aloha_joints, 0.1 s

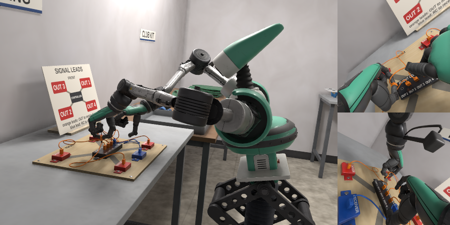R joints 139 11 -121 106 -135 29 -87, 522 164 80, 26 27 -93, 67 64 38, 37, tips 15 11 114, 15 83 114, 6 44 74, -10 40 66, -21 39 59. L joints 137 67 -117 114 75 -64 52, 560 265 72, -2 -2 -100, -100 -4 2, 0, tips 18 -36 106, 19 -55 108, 7 -45 62, -10 -43 56, -22 -42 51. Torso joints 159. Base. Camera 39 1367 419, 24 -95 -19, -96 -26 8
[2.383, 1.176, -2.039, 1.981, 1.317, -1.121, 0.916, 0.00, 0.018, -0.036, 0.106, 0.019, -0.055, 0.108, 0.007, -0.045, 0.062, -0.010, -0.043, 0.056, -0.022, -0.042, 0.051, 2.422, 0.189, -2.107, 1.854, -2.362, 0.510, -1.512, 0.39, 0.015, 0.011, 0.114, 0.015, 0.083, 0.114, 0.006, 0.044, 0.074, -0.010, 0.040, 0.066, -0.021, 0.039, 0.059, 0.159, 0.000, 0.000, 0.000]

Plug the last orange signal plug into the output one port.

[2.367, 1.201, -2.058, 2.015, 1.253, -1.072, 0.893, 0.00, 0.021, -0.058, 0.092, 0.024, -0.034, 0.091, 0.007, -0.045, 0.062, -0.010, -0.044, 0.055, -0.021, -0.041, 0.051, 2.419, 0.192, -2.104, 1.855, -2.358, 0.506, -1.526, 0.39, 0.015, 0.010, 0.114, 0.015, 0.083, 0.114, 0.006, 0.044, 0.074, -0.010, 0.041, 0.066, -0.021, 0.039, 0.059, 0.158, 0.000, 0.000, 0.000]
